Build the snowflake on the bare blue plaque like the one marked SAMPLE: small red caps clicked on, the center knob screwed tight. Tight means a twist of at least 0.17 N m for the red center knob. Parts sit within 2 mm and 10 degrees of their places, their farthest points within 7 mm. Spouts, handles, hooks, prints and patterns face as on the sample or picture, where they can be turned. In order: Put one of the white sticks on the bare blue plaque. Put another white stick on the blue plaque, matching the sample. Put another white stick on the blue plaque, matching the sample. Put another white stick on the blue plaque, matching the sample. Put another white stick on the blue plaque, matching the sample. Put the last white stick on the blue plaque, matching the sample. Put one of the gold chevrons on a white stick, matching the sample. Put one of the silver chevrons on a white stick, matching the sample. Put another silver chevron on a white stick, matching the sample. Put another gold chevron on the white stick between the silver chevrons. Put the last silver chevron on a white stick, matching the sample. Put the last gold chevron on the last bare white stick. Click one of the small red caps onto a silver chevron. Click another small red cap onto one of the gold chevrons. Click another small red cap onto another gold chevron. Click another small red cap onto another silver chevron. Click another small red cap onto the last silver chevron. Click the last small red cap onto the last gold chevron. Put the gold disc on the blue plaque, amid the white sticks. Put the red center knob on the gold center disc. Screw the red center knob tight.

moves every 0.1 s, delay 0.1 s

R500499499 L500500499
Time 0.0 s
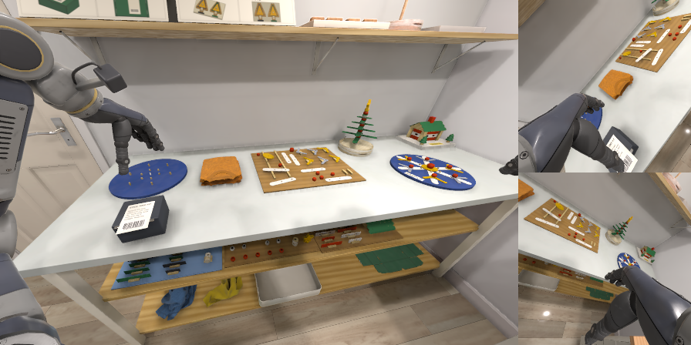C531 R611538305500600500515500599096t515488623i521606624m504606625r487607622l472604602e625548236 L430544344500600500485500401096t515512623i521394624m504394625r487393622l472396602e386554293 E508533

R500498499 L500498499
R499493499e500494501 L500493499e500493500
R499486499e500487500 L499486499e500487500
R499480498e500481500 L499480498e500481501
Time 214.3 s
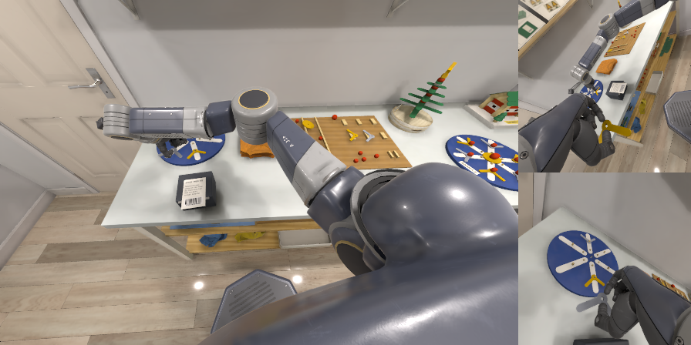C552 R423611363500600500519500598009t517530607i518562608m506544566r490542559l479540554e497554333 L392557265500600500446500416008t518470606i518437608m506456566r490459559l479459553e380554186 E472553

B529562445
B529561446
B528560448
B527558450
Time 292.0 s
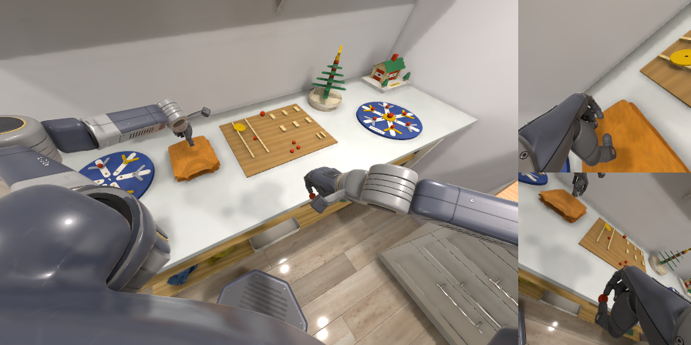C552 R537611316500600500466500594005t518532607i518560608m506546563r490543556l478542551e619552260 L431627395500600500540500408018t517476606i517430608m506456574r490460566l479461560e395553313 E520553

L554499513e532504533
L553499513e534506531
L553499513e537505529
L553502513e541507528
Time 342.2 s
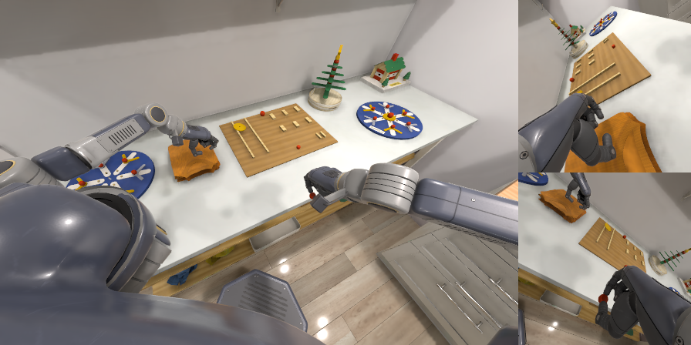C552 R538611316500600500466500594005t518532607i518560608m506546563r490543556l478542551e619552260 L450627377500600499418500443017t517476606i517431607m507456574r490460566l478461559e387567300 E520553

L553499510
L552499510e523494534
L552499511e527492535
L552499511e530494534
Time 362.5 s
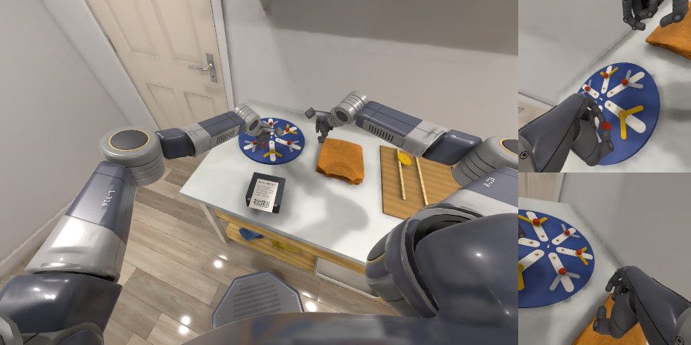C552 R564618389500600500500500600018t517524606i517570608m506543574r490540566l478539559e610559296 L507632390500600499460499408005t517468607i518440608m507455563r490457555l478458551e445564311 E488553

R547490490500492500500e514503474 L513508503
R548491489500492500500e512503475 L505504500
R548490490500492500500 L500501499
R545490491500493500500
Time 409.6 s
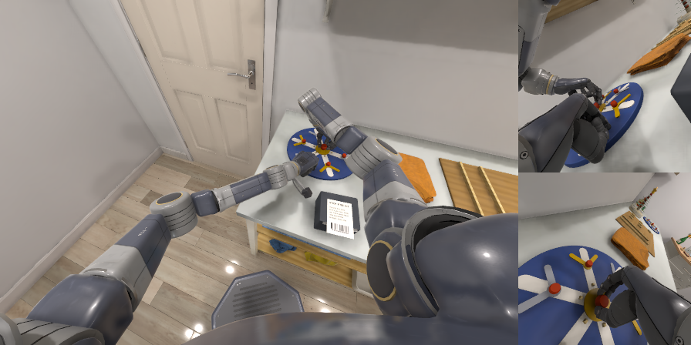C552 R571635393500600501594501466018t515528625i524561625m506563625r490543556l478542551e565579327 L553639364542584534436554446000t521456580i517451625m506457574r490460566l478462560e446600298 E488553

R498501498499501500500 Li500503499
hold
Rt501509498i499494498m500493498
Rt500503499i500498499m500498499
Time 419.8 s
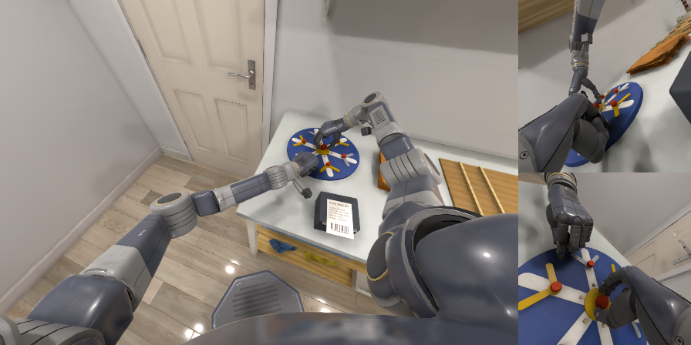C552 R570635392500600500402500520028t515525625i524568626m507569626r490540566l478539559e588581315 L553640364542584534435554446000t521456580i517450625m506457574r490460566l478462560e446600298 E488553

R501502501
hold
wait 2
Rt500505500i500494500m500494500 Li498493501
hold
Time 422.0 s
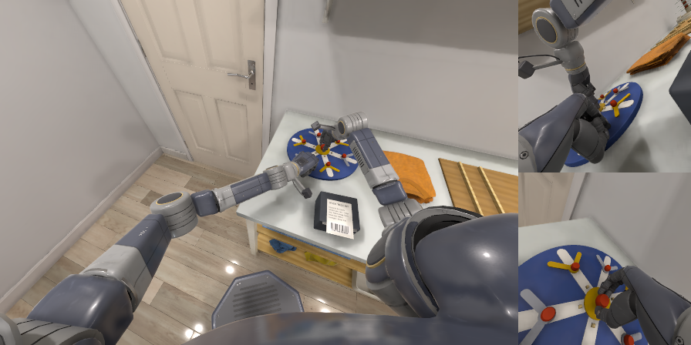C552 R571636393499600500533500594019t515529624i524563625m506563625r490542557l479541552e588606297 L553640364542584534435554446000t521456580i517450625m506457574r490460566l478462560e446600298 E488553

R500501501499555499500r499501499l500501499e474492533
R500500500499556499500
R501500500499557499500
R501500500499556500500
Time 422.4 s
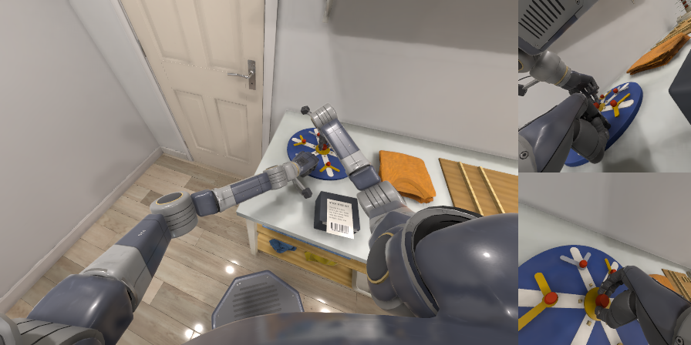C552 R571635394499600501592500540019t514528624i524562625m506563625r490542556l478542551e576601311 L553639364542584534435554446000t521456580i517449625m506457574r490460566l478462560e446600298 E488553

R500500500499551500500e463471536 Li499495501
R500500499499545500500
R500500499499540500500
R499500498498527500500t504514497r500501500
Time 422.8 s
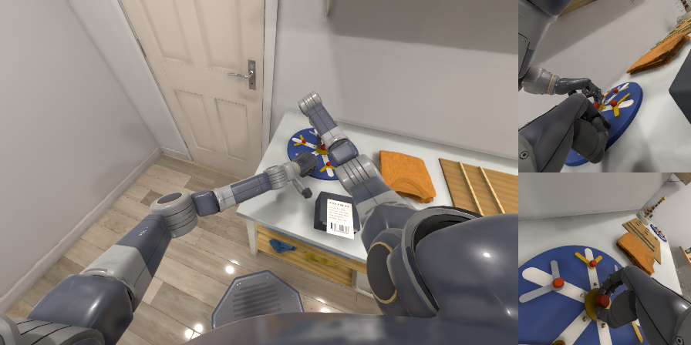C552 R572636394500600501596500473019t513528624i524562625m506563625r490542556l478542551e561589324 L553640364542584534435554446000t521456580i517449625m506457574r490460566l478462560e446600298 E488553

R499500498499512500500
R499500498499503501500
Li499496501
Rt502512497
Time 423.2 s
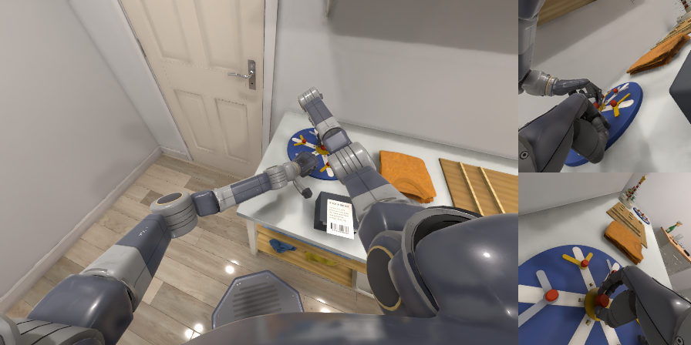C552 R571635393500600500593500463019t516529624i524562625m506563625r490543556l478542551e558586326 L553639364542584534435554446000t521456580i517449625m506457574r490460566l478462560e446600298 E488553

Rt500505499i499497499m500498499 Li499496500
Rt499500500i499500500m500501500 Li499497500
Rt499498500i500501500m500502500
Rt500497500i500502500m500503500
Rt500497500i500503500m500503500
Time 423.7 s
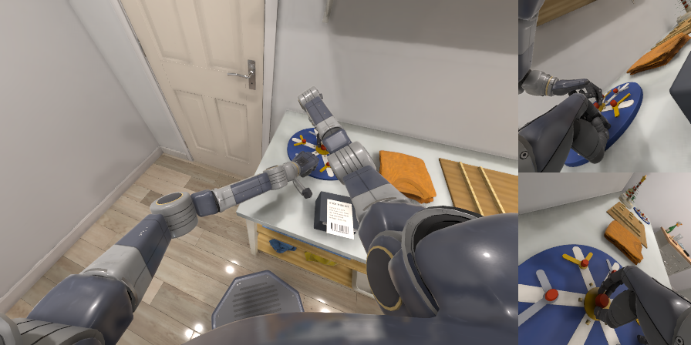C552 R571635393500600500593500463024t515526625i524565626m506566625r490543556l478542551e558586326 L553639364542584534435554446000t521456580i517450625m506457574r490460566l478462560e446600298 E488553

Li499497500
Rt500499500
Rt500501500i500501500r500498503l500499504
R501500500500489500500r500497504l500499503
R501500500500473500500r500499505l501498506
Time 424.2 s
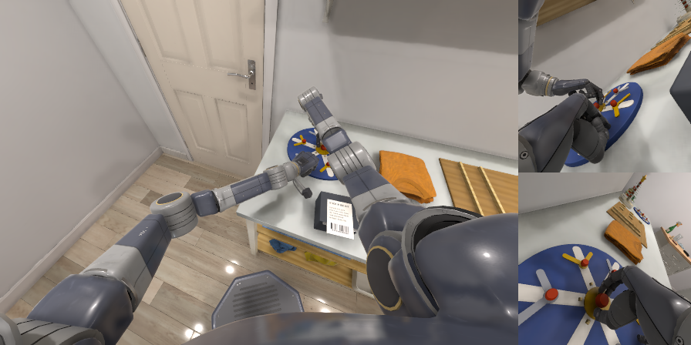C552 R571635393499600500594500465027t515525625i524567626m506568625r490542558l478541553e560588325 L553639364542584534435554446000t521456580i517450625m506457574r490460566l478462560e446600298 E488553

R500500499500464500500r500499503l501499503
R500500500500456500500r500500502l500500503e534527472
R500500500500449500500r500500502l500500502
R499500499500446500500r500500502e537521464
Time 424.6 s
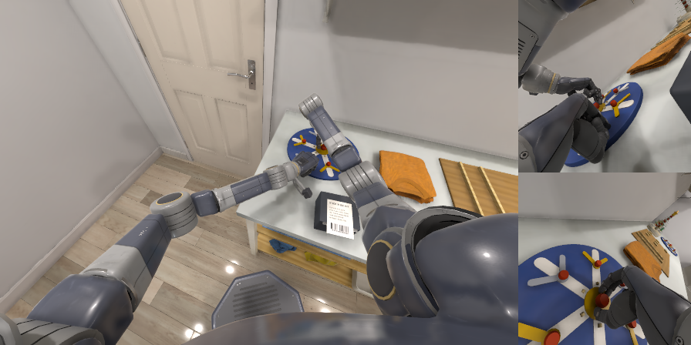C552 R571635393500600499597500523027t515525625i524568626m506568625r490540562l478540557e574600313 L553639364542584534435554446000t521456580i517450625m506457574r490460566l478462560e446600298 E488553

R498500499500445500500r500500502
R499500500500445501500r500500502l501500501
R499500500500445501500r500500502e527506470
R500499500501446501500r500500502 Li499496500
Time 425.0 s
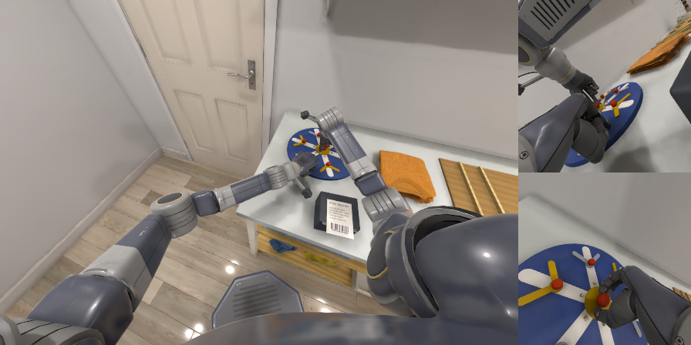C552 R571636393500600499550501587027t515525625i524568626m506568625r490540565l479539559e587606298 L553640364542584534435554446000t521456580i517450625m506457574r490460566l478462560e446600298 E488553

R500499500501449501500l500500501
R501499500501451500500
R501499500500451500500
R501499500500451501500e510477514
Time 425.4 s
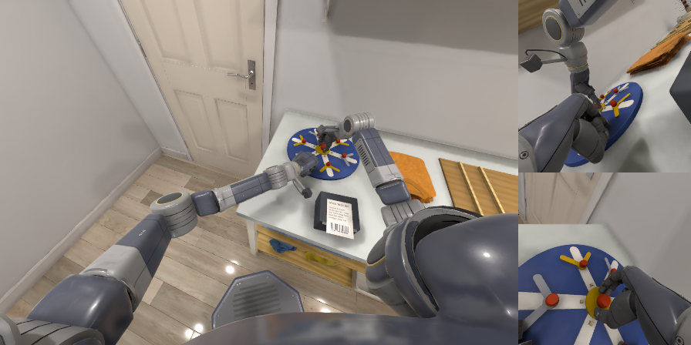C552 R570636393501600500476501597027t515525625i524568626m506568625r490540566l478539560e593602295 L553640364542584534435554446000t521456580i517450625m506457574r490460566l478462560e446600298 E488553

R500499500500451501500
R501499500500451500500
R500499500500455500500
R500499500500460501500
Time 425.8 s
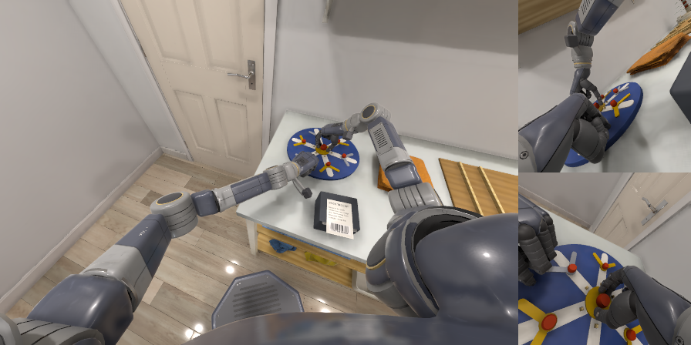C552 R571636393501600499417501556027t515526625i524568626m506568625r490540566l478539560e592591307 L553640364542584534435554446000t521456580i517450625m506457574r490460566l478462560e446600298 E488553

R499499500500466501500
R499498500501480500500
Li499495501
hold
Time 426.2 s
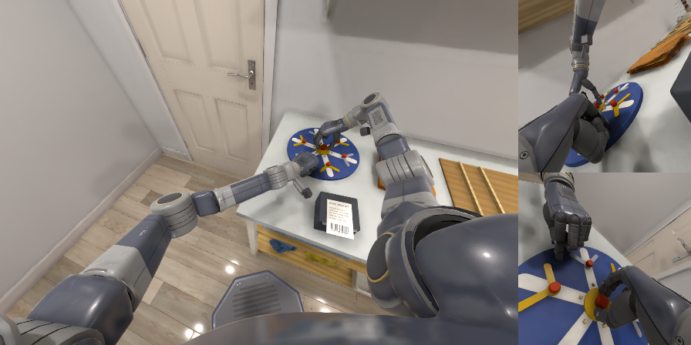C552 R571635393500600500402500520028t516525625i524568626m506568625r490540566l478539560e586583316 L553640364542584534435554446000t521456580i517450625m506457574r490460566l478462560e446600298 E488553

hold
R500501499t499506500i500494500m500495500
hold
Rt500501500i500493500m500495500
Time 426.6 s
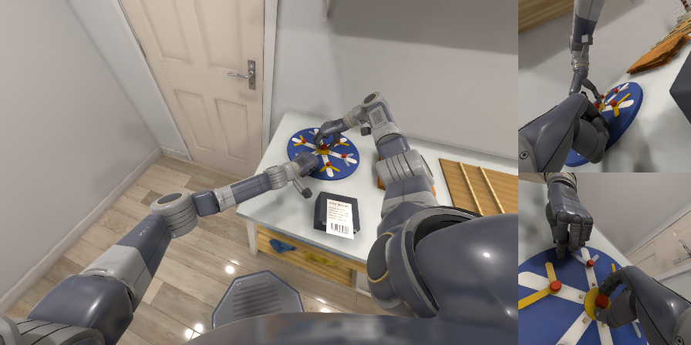C552 R571636393500600500402500520023t515527625i524565626m506565626r490540566l478539560e586583316 L553640364542584534435554446000t521456580i517450625m506457574r490460566l478462560e446600298 E488553

Ri500493499m500499499
Rt500506499i500498499m500498499
Rt501512497i499497498m500496498r500500498l501500498
Rt501514497m500495499r500500497
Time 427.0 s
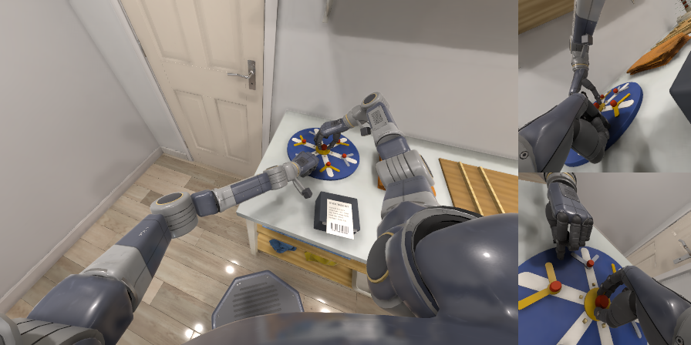C552 R571636393501600500402500520020t515527625i524561626m506564625r490540566l478539560e586583316 L553640364542584534435554446000t521456580i517450625m506457574r490460566l478462560e446600298 E488553

Ri499496499r500500497l501500497
R499500500500503500500i499495499m500495498r500500497
R500500500500517500500r500500497l500500498e515514483
R500500500500530500500r500500497l500500498
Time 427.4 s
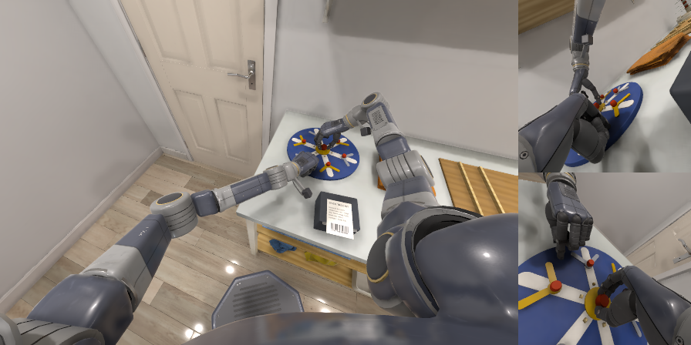C552 R571636393501600500403501525019t515528625i524562626m506563625r490540562l479539557e589585313 L553640364542584534435554446000t521456580i517450625m506457574r490460566l478462560e446600298 E488553

R500501499500537500500
R499501500500544500500i499494498r500501497l501501498
R498501500500549501500t501513497m500494498l500501498e494539470
R499500500500551501500t502514496i499493498m500493498r500501497l500501498e479543478
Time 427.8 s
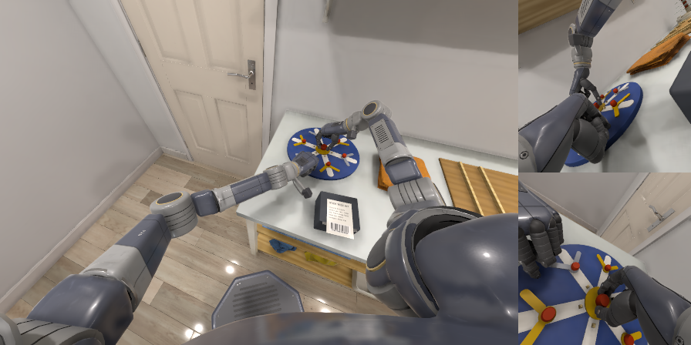C552 R571636393501600500434501575019t514529625i524561626m506564625r490541559l479540554e593599299 L553639364542584534435554446000t521456580i517450625m506457574r490460566l478462560e445600298 E488553

R500500500500552500500t503515496l500500498
R499501501500552500500m499492497r500501498l500501498
R499501501500552500500
R500501500499553500500
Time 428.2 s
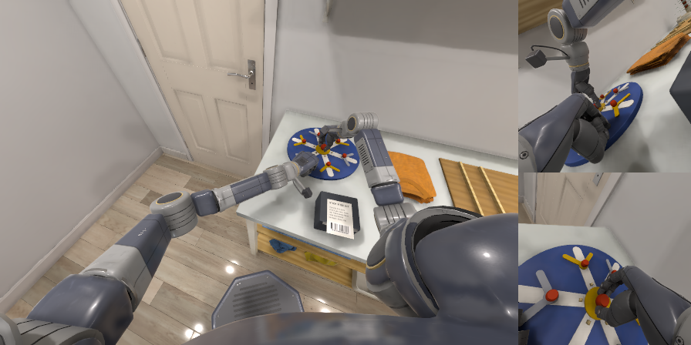C552 R571635393500600500505500600018t514529625i524561626m506564625r490542556l478541551e584610295 L553639364542584534435554446000t521456580i517450625m506457574r490460566l478462560e446600298 E488553

R500500500499555499500r499501499
R500501500499556499500e475490531
R500501500499556499500
R501500500499556500500
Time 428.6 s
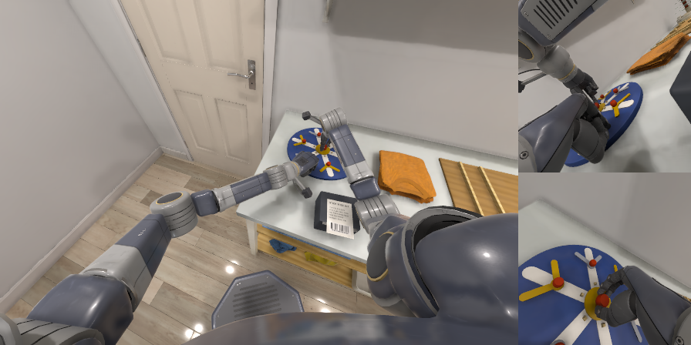C552 R571635393499600500576500564018t515529625i524561626m506564625r490542556l478542551e574607307 L553639364542584534435554446000t521456580i517450625m506457574r490460566l478462560e446600298 E488553

R501500500499556500500
R500500499499551499500
R500500499499544499500
R500500499499539500500
